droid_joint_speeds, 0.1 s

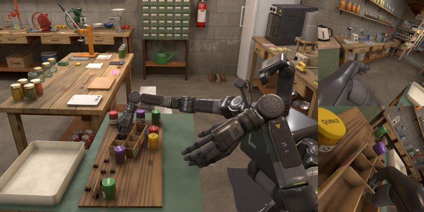R joints 58 62 -32 54 96 -77 -84, 541 -552 60, 24 -14 -96, 53 85 1, 6, tips 15 36 125, 23 58 125, 7 57 126, -10 43 56, -22 41 51. L joints 96 40 -37 119 54 -109 113, 483 171 446, 57 -57 -59, -73 -68 -5, 96, tips 15 12 123, 21 -106 124, 4 -106 125, -13 -107 122, -28 -104 102. Torso joints 260. Base. Camera 789 739 871, -30 -85 -43, -94 33 0

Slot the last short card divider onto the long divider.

[0.00, 0.00, 0.00, 0.00, 0.00, 0.00, 0.00, 0.82, 0.000, 0.000, 0.000, 0.002, -0.014, -0.001, 0.000, 0.000, 0.000, 0.000, -0.012, 0.012, 0.000, -0.002, 0.021, 0.00, 0.00, 0.00, 0.00, 0.00, 0.00, 0.00, 0.00, 0.000, 0.000, 0.000, 0.000, 0.000, 0.000, 0.000, 0.000, 0.000, 0.000, 0.000, 0.000, 0.000, 0.000, 0.000, 0.000, 0.000, 0.000, 0.00]
